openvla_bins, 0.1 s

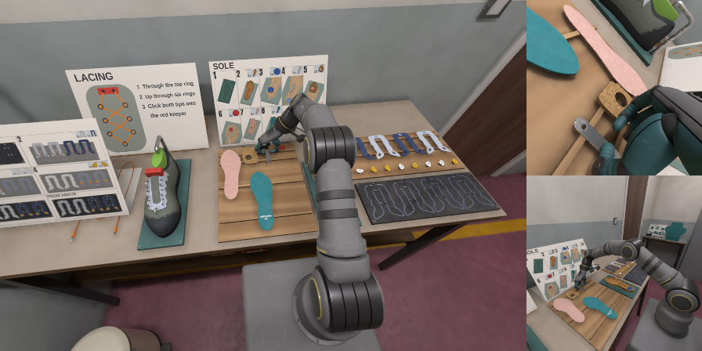R 16 -83 830, 0 60 80, -99 10 -7, 9, tips 14 24 90, 15 56 91, 5 36 62. Base. Camera 647, 0 -59 -80

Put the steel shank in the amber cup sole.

128 130 130 128 128 128 30 128 128 128 128 128 128 128 128 128 128 128 128
